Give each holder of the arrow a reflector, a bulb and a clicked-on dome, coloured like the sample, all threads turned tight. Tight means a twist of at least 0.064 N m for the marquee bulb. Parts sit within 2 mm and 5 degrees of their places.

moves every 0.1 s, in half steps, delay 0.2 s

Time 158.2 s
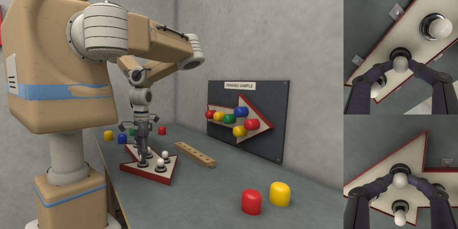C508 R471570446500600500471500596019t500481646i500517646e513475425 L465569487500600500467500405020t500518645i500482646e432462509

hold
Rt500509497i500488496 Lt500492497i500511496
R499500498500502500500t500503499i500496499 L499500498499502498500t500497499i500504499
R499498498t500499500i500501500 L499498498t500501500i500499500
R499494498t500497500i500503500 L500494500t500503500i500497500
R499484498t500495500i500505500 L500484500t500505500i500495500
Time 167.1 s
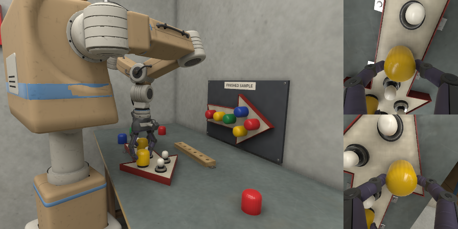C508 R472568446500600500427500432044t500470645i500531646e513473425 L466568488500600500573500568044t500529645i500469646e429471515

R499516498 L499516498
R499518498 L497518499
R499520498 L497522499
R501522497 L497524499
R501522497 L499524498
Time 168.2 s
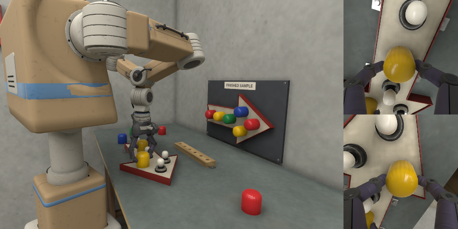C508 R472570446500600500427500432044t500471645i500532645e513474425 L466570488500600500573500568044t500528644i500468645e429472515

R499496498e502496499 L498498497
Re502496499
hold
hold
L499498498
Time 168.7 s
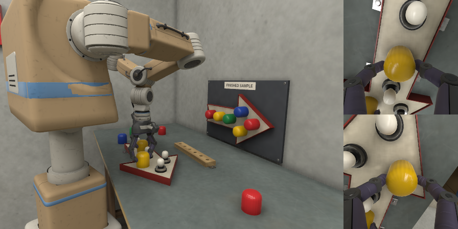C508 R472570446500600500427500432044t500471645i500531646e513474425 L466570488500600500573500568044t500529645i500468646e429471515

hold
L499498498
hold
hold
R499500498 L499500498
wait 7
Rt500525491i500462485 Lt500475491i500538486
R499498498500502500500t500508498i500488498 L499498498501502502500t500493498i500512498
Rt500499500i500501500 L499496498t500501500i500499500
R500496500t500497500i500503500 Lt500503500i500497500
R499496498t500494500i500505500 L497494499t500506500i500495500
R499492498t500484500i500514500 L497492499t500516500i500486500
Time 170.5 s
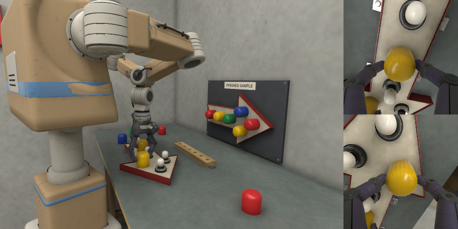C508 R472569446499600500426499432048t500469645i500533646e513473425 L466569488499600500574501567048t500531645i500467646e430471514

R499482498t500486501 L497482499i500488500
R502468499t500491500i500508500 L495470503t500510500i500492500
R512444497t500498500 L480458524
R531428493 L460456549t500500501
R565440487 L442468574
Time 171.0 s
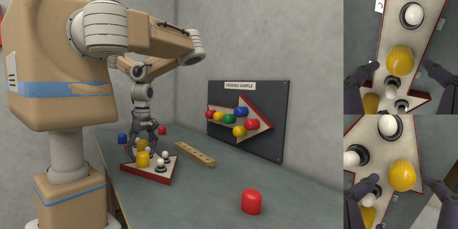C508 R473565446500600500426500432075t500454646i500546646e513470424 L466565488500600500574500567075t500546645i500454646e429468515

R598464483 L429482590
R615488480 L425496594500500500500
R618498478 L425500594e410488559
R622502476 L422502598e405488552
R619502475 L423500595e408490541
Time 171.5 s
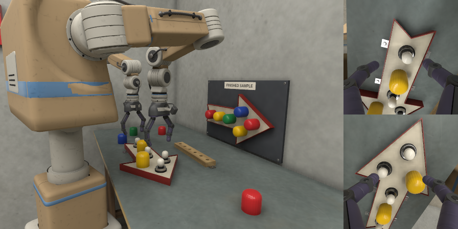C508 R495553443499600500426499433075t500454646i500546646e528460405 L449558510500600500574500567075t500546646i500454646e406461535

R619502475501500497500 L425502594
R616502474 L425502594
R621500474 L422500598
R616500474e508492467 L425500594
R620502472 L426500596
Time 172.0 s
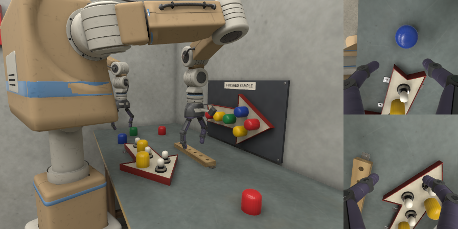C508 R524553437499600500426499433075t500454646i500546646e535459390 L431558533500600500574500567075t500546646i500454646e386460542

R620502472501498497500 L424502597
R616504474 L425502594
R609510474 L423502595e451520500
R580522481 L426500593e467520500
R547532489e501534521 L430500588501498502500
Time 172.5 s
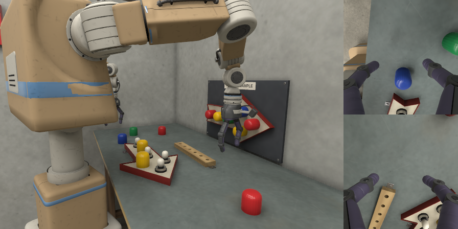C508 R555553430499600500427499432075t500454646i500546646e536460385 L411558559500600500574500568075t500546646i500454646e367461544

R522524493e496530512 L441500572
R505512497 L460502549503500501500
L478500525
hold
L500500500
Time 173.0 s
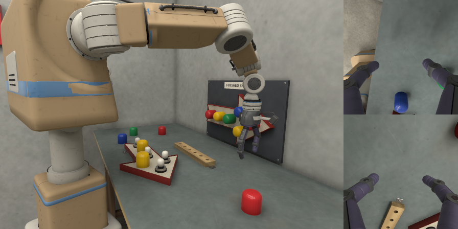C508 R567558427500600500427500432075t500454646i500546646e536465389 L395558579500600499573500568075t500546646i500454646e362464544

hold
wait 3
L501502497
R498500497
hold
L500500496
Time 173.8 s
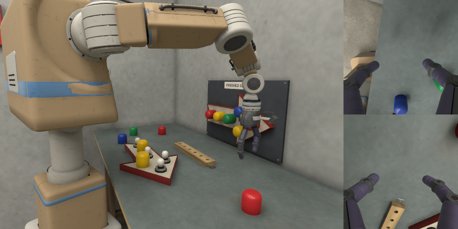C508 R567558427500600500427500432075t500454646i500546646e536465389 L395558580500600500573500568075t500546646i500454646e362464544

hold
hold
B500501496
B498503483
B497506465
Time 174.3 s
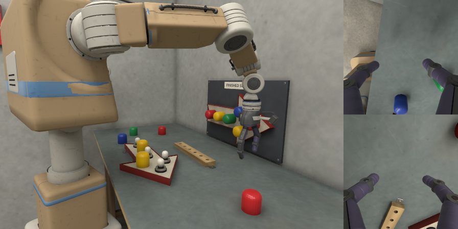C508 R567558427500600500427500432075t500454646i500546646e536465388 L395558580500600500573500568075t500546646i500454646e362464544

R498502497 B495509450
B495512439
B494513434
B495512436
B495510443
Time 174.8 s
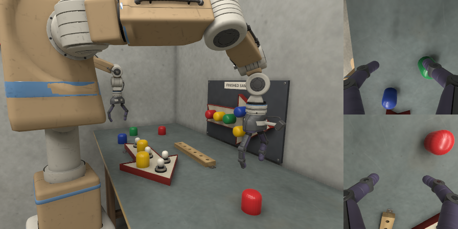C508 R561558401500600500415500447075t500454646i500546646e524465369 L420558583500600500585500553075t500546646i500454646e381464554

B496508457
B498504477
hold
hold
hold
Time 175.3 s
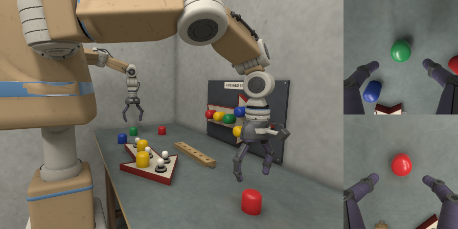C508 R555558384500600500409500458075t500454646i500546646e513465357 L438558582500600500591500542075t500546646i500454646e396464558

hold
R496522498t500506500i500495500 L497522499t500496500i500505500
R496544498 L496544498e507530500
R496558498i500495500 L496558498t500496500i500505501e511536498
R499556498t500505500i500495500 L497558499t500496500i500505501e512536497
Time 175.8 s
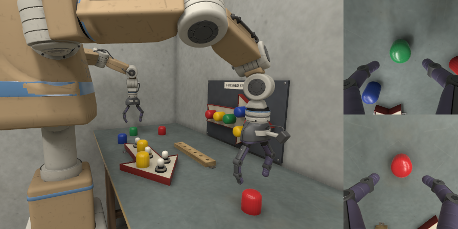C508 R555562384500600500409500458068t500458646i500543646e513468357 L438562582500600500591500542070t500544646i500457646e396467558

R499552498t500505500i500495500 L497550499t500496500i500505500
R497540499i500495500 L497538499t500495500i500505500
R497528499t500504500i500495500 L499528498t500495500i500505500
R499518498t500504500i500495500 L499518498t500495500i500505500
R499508498t500504500i500495500 L499508498t500495500i500505500
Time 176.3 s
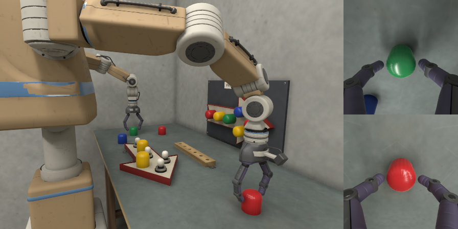C508 R554573384500600500409500458057t500464646i500537646e513475360 L438573582500600500591500542059t500538646i500463647e399473558

Rt500504500i500495500 Lt500495500i500505500
Rt500504500i500495500 Lt500495500i500505500
Rt500506499i500490498 Lt500499500i500501500
Rt500520495i500471491 Lt500486496i500521494
Rt500532488i500454479 Lt500473491i500539484
R499498498t500535485i500452475 L499498498t500464484i500550473
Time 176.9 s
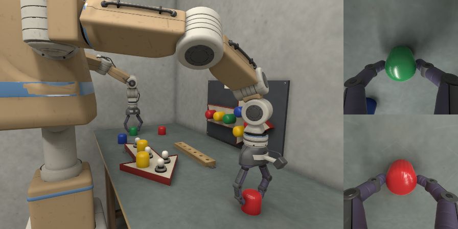C508 R555575384500600500409500458047t500468646i500532646e513476360 L438575582500600500591500542048t500533646i500468647e399475557

R499488498t500536484i500450474 L499488498t500465485i500549474
R497472499 L498472497t500464485i500550474
R489444505 L501442490t500465485
R480422513 L503418479
R455420530 L514410454
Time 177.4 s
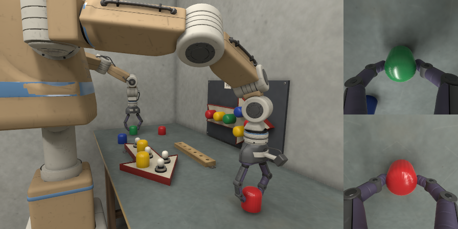C508 R555572384500600500409500458044t500470645i500531646e513474359 L438572582500600500591500542044t500530645i500470646e398473558

R430432551 L523420427
R412456567 L530444401
R405478574 L533472387e520480494
R402494573e501494532 L536492381e545480489
R402500573e502496544 L538498380e554480485
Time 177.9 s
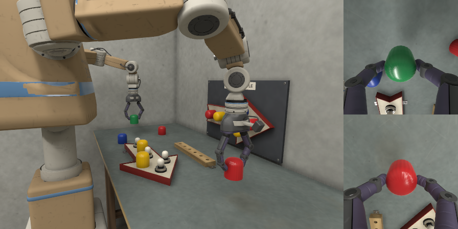C508 R541554394501600500409501458044t500471645i500531646e513462354 L442552568501600501591499542044t500530645i500470646e393464559

R401502576e498494558 L537500378e564488481
R399504575e496490569 L535504379e570496475
R401500576e490490575 L537502378e576498471
R402502573e488500578 L535502379e580500462
R405504571e482508580 L536500381e585490451
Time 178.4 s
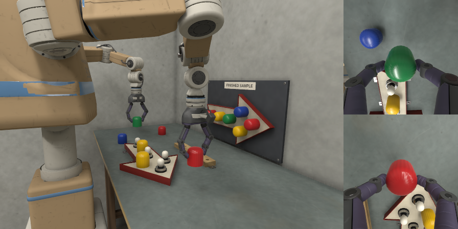C508 R516553414501600500409501458044t500471645i500531646e513460367 L452551537500600501591499542044t500530645i500470646e407460554

R410506568501500502500e477510580 L536500381e587482439
R425512557 L538502380e587490429
R446516538 L536502381e582500423
R472510520 L536500381
L535502379
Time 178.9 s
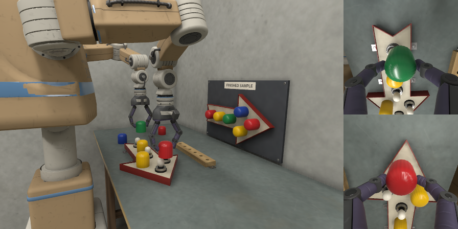C508 R492555433500600500409500458044t500471645i500531646e507463390 L463551503500600501591500542044t500530645i500470646e434457536

L535506386
R499502498 L533514390
L523522417
L515526446
L507520477
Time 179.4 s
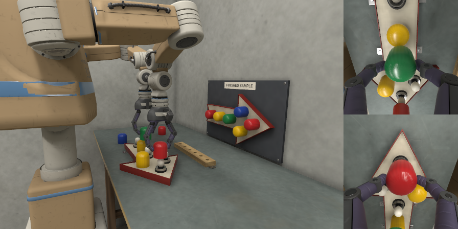C508 R490556435500600500409500458044t500471645i500531646e506463391 L472552476500600501591500542044t500530645i500470646e447460516

hold
hold
hold
hold
hold
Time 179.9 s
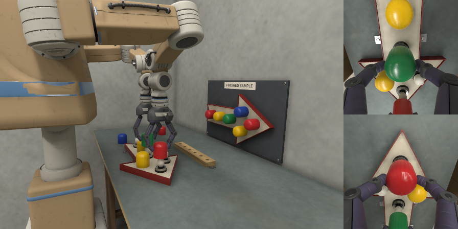C508 R490556435500600500409500458044t500471645i500531646e506463390 L474556469500600500591500542044t500530645i500470646e450463510

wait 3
R500518500 L498518501
R500534500 L498536501
R500544500 L498546501
R499544498 L497544499
R499536498 L497538499
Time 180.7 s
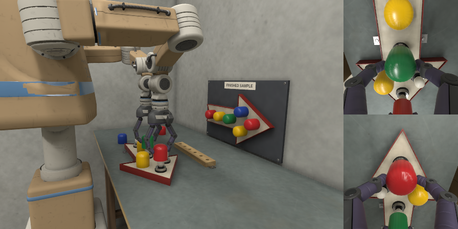C508 R490560435500600500409500458044t500471645i500531646e506467391 L474561469500600500591500542044t500530645i500470646e451467510

R499526498 L497528499
R499520498 L497520499
R497518499 L497516499
R497516499 L498516501
R498516501 L498518501
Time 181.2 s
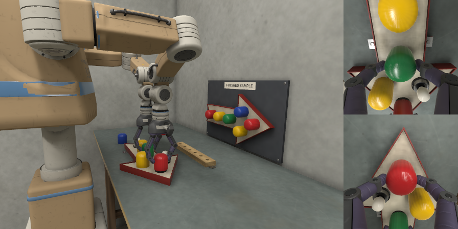C508 R490568435500600500409500458044t500471645i500531646e506472392 L474568469500600500591500542044t500530645i500470646e451472509

R499516498 L498518501
R499520498 L498522501
R499522498 L498524501
R499522498 L496522500
R496522498 L496522500
